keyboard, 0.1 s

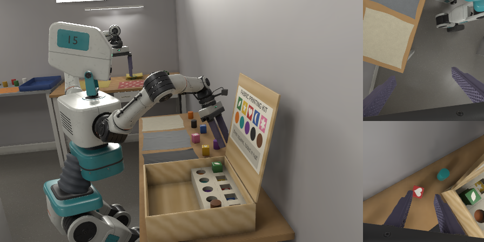R 153 519 1194, 35 91 -23, -53 -2 -85, 49. L -380 334 1820, 0 100 0, -82 -1 -57, 128. Base. Camera 642, -2 33 94, 100 5 0

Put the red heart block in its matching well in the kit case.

R> d6 f13 w3 e2
